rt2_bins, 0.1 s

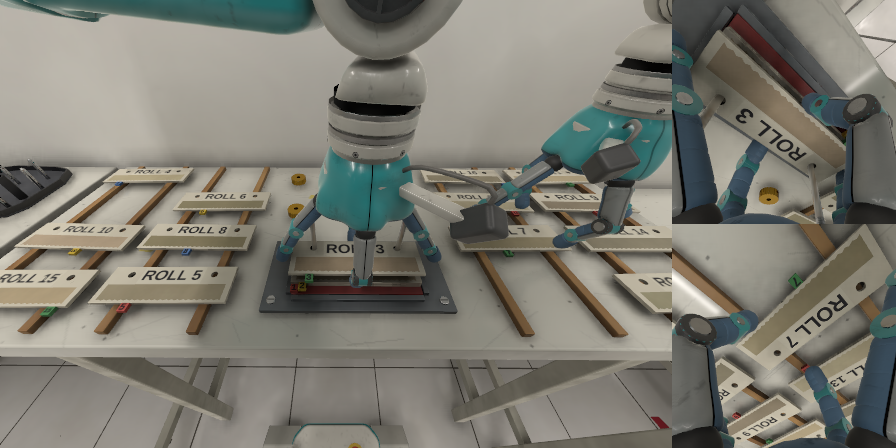R 369 -258 47, -1 0 -100, 100 1 -1, 56, tips 0 -35 123, 93 0 111, 0 35 123, -93 0 111. L 317 -22 38, 0 2 -100, -100 1 0, 42, tips 0 27 123, 86 0 117, 0 -28 123, -80 0 120. Base. Head 0 43. Camera 159 0 233, 73 0 -68, 0 -100 0

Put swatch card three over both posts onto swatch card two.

0 128 128 128 128 128 128 140 128 128 128 128 128 128 128 128 128 128 128 128 128 128 126 128 128 128 200 128 128 128 128 128 128 128 128 128 128 128 128 128 128 128 128 128
